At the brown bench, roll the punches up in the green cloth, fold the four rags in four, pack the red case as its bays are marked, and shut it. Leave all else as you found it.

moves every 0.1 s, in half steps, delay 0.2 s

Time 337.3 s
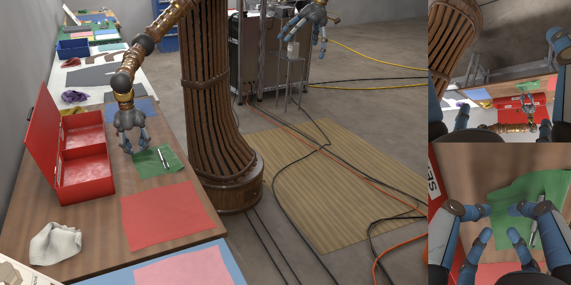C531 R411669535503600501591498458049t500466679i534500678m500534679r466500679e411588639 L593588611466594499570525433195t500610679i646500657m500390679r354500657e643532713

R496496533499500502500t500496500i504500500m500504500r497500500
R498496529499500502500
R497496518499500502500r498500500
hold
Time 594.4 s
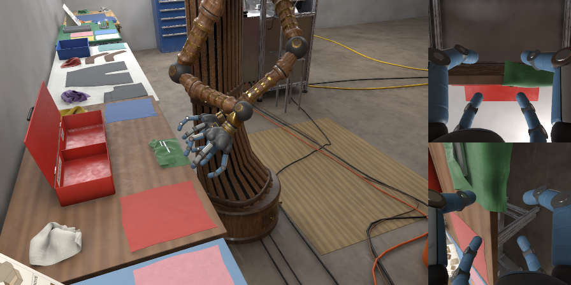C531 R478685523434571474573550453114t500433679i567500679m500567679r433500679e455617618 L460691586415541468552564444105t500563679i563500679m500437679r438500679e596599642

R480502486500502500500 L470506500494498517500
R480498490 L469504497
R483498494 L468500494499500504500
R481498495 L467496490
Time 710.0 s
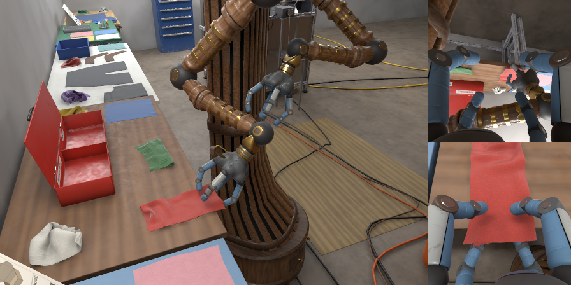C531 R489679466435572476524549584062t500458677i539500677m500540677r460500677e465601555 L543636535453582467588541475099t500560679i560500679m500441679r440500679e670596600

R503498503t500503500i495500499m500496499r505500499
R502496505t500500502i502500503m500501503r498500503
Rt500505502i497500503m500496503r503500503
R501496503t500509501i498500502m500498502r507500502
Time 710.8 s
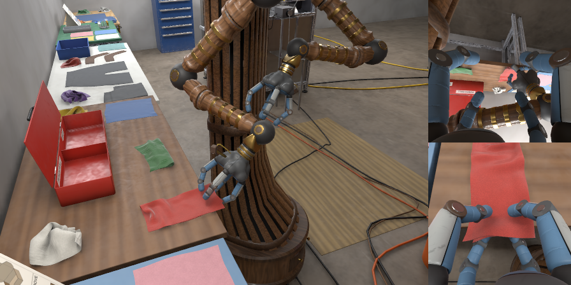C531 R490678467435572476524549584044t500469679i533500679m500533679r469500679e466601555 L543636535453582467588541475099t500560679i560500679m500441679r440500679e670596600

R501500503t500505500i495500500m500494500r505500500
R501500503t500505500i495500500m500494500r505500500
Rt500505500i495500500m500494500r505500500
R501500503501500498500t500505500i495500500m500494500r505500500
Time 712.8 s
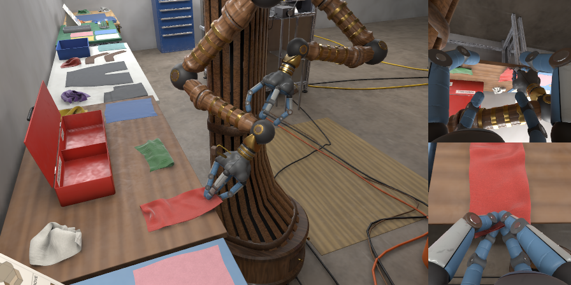C531 R491680467437574477525547584003t500489681i511498683m498512683r486502681e466602555 L543636535453582467588541475099t500560679i560500679m500441679r440500679e670596600

hold
Rr524497486
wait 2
R496486500501500492500
R494474500504500484500
R491470501506500483500e491482524
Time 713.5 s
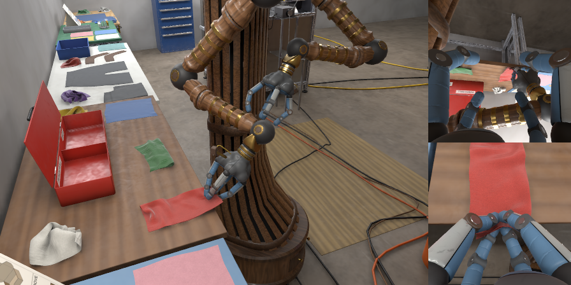C531 R491680467437575478525547585002t500489680i511498682m498511682r487503681e466602555 L543636535453582467588541475099t500560679i560500679m500441679r440500679e670596600

R489470500506500483500
R486470497507500481500
R481468495508500479500
R479468494506500479500
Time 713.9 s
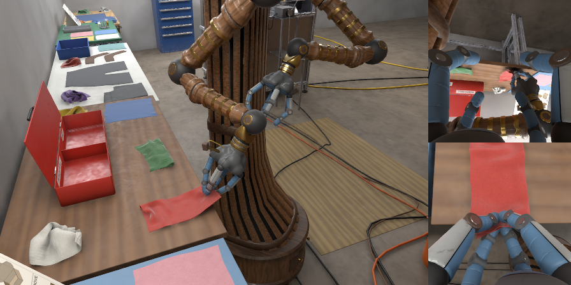C531 R490673467448583481531539587002t500489680i511498682m498511682r487503681e464598560 L543636535453582467588541475099t500560679i560500679m500441679r440500679e670595600

R478468496506500479500
R479468494508500479500
R476468495507500481500e494488511
R473474492506500483500e509504521
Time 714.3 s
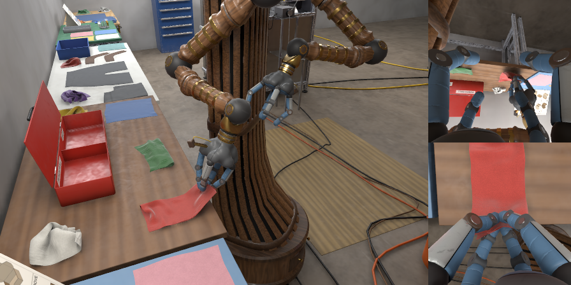C531 R486667465461591486537529588002t500489680i511498682m498511682r487503681e461593564 L543636535453582467588541475099t500560679i560500679m500441679r440500679e670595600

R469478491506500483500e523516519
R467480490504500482500e514510509
R465482491504500482500e498498499
R466482489506500483500
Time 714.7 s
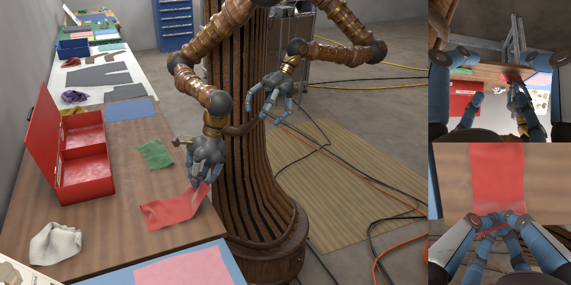C531 R480662463474596491540519590002t500489680i511498682m498511682r487503681e462593567 L543636535453582467588541475099t500560679i560500679m500441679r440500679e670595600

R466484489506500483500
R464490489503500486500
R462494488502500490500
R459498489503500493500
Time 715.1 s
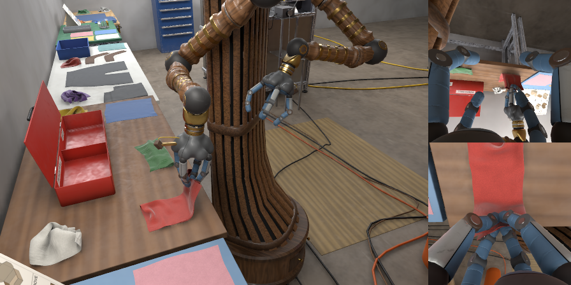C531 R473659460487599495542510590002t500489680i511498682m498511682r487503681e461592566 L543636535453582467588541475099t500560679i560500679m500441679r440500679e670596600

R459500489503500493500
R458500486503500493500
R460502487501500492500e494498483
R464510489501500492500
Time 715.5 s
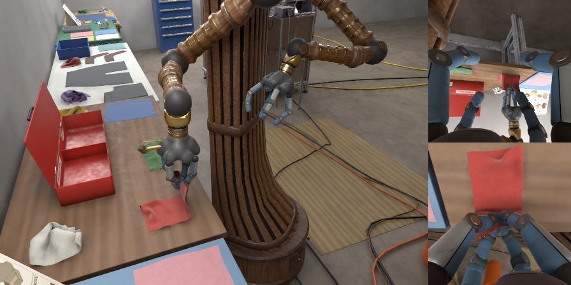C531 R465659458494600498542505591002t500489680i511498682m498511682r487503681e458590563 L543636535453582467588541475099t500560679i560500679m500441679r440500679e670596600

R467516490503500493500
R467520490503500493500
R467522490503500493500
R467520492503500493500
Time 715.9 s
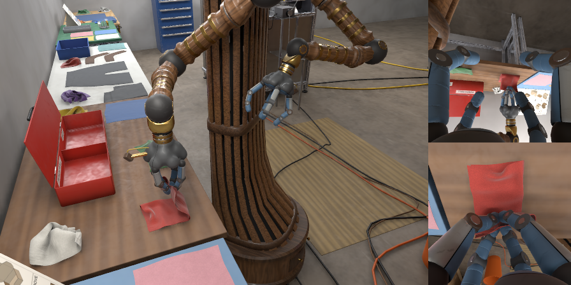C531 R457662454500600500542500591002t500489680i511498682m498511682r487503681e456589559 L543636535453582467588541475099t500560679i560500679m500441679r440500679e670595600

R471518491503500493500
R482512496
hold
hold
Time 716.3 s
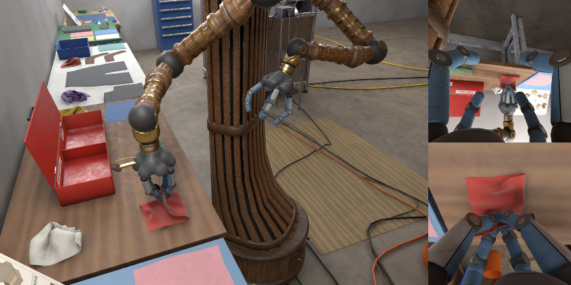C531 R450666452506600503542495590002t500489680i511498682m499511682r487503681e454589554 L543636535453582467588541475099t500560679i560500679m500441679r440500679e670595600

hold
hold
hold
R491508496501500496500
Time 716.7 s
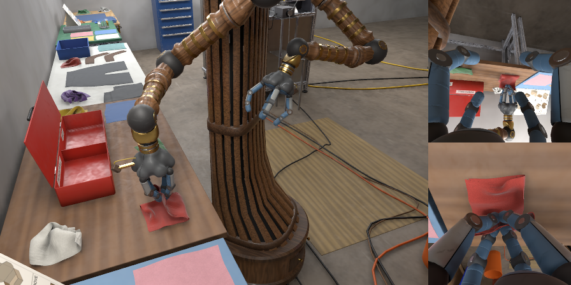C531 R450666452506600502542495591002t500489680i511498682m499511682r487503681e454589554 L543636535453582467588541475099t500560679i560500679m500441679r440500679e670595600

R482516491502500494500
R479518488500500494500
R481518489500500494500
R484518492502500494500
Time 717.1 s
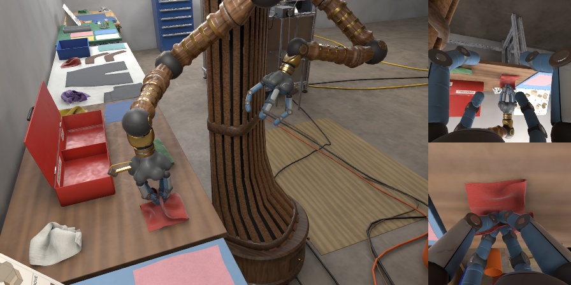C531 R448669451509600504542493590002t500489680i511498682m499511682r487503681e453589552 L543636535453582467588541475099t500560679i560500679m500441679r440500679e670595600

R489518496501500496500
R493518497501500496500
R492518499501500496500
R494510498
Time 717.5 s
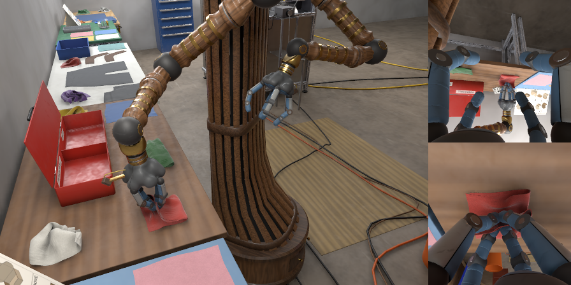C531 R445673449513599505542490590002t500489680i511498682m499511682r487503681e453589547 L543636535453582467588541475099t500560679i560500679m500441679r440500679e670595600

R498502499
hold
hold
hold
R499498502i476502485
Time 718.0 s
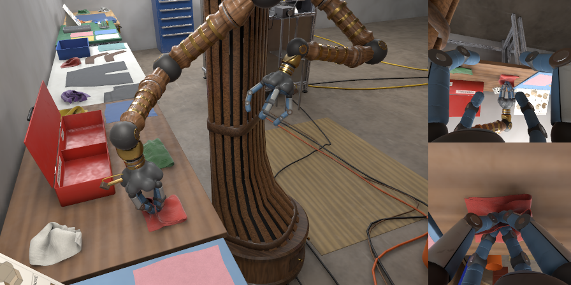C531 R444675448515599506541489590002t500489680i511498682m499511682r487503681e452589546 L543636535453582467588541475099t500560679i560500679m500441679r440500679e670595600

R497498501t500513493i481502488m501480488r519497489e503506497
R496498499t500503497i494502494m501495495r507497495
R496500499t500501498i498502497m501498496r504497498
R497500501t500494499i504502497m502506498r498497498
R497500501t500499499i500502498m502500497r502497498
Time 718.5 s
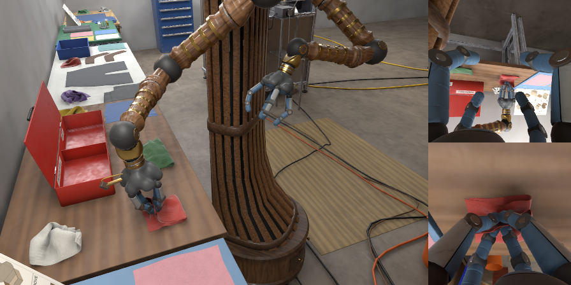C531 R443675448515599505542489590003t500489680i512498681m499512682r487503681e453590545 L543636535453582467588541475099t500560679i560500679m500441679r440500679e670596600

R497498501t500495499i505502498m502505497r497497497
R496498500t500497499i503502499m501503498
Rt500491499i509502499m501509498r491498498
R497500501t500496499i505500500m500505500r495500500
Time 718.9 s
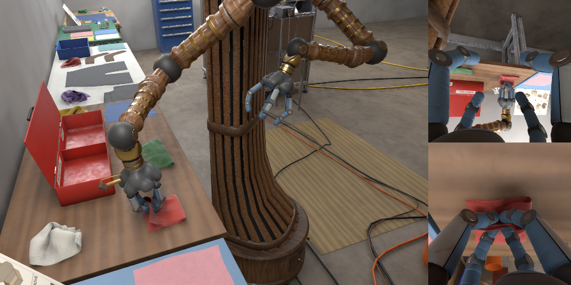C531 R442676448515599506541489590010t500485679i514499679m500515679r486501679e453590545 L543636535453582467588541475099t500560679i560500679m500441679r440500679e670596600

R496500500t500493500i508499501m500508501r492501501
Rt500496501m500505502
R497498501t500495501i506499501m500506502r494501501
R496496500t500497501r496500501
